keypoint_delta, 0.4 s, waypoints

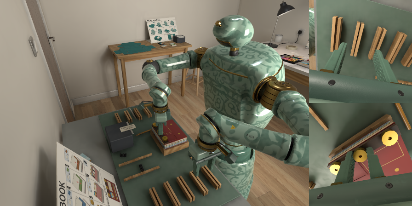R 13 604 694, -1 100 0, -6 0 100, 24. L 160 569 442, 0 100 0, -91 0 -41, 50. Base. Camera 699, -1 54 84, 100 2 0

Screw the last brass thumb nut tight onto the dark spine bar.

R499501501481499529519500466 L500500500 B500500500
